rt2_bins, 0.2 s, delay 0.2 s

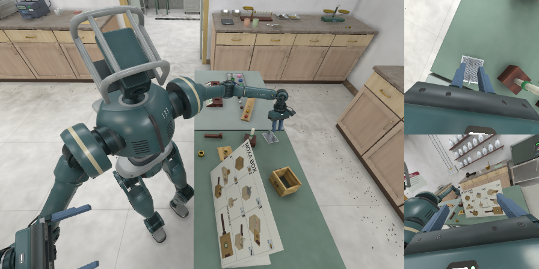R 328 -308 426, 34 94 -7, 91 -34 -21, 110. L 345 662 88, 29 -17 -94, -48 -88 1, 28. Base. Camera 582 -217 894, -47 48 -74, 70 71 2

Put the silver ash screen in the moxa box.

0 128 128 128 128 128 128 0 128 128 127 128 128 128 189 128 128 128
